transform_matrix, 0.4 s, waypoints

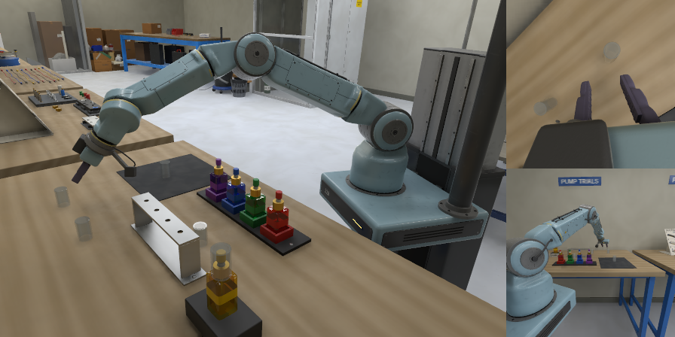R 847 -16 94, 61 -3 -79, -5 -100 0, 40. Base. Camera 637 818 448, -23 -89 -40, -97 24 2
matrix: 0.793 -0.048 0.607 0.847 -0.036 -0.999 -0.033 -0.016 0.608 0.005 -0.794 0.094; gripper: 0.040
base: 0.000 0.000 0.000

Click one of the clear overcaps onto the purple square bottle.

matrix: 0.746 0.088 0.661 0.903 0.069 -0.996 0.055 -0.042 0.663 0.005 -0.749 0.070
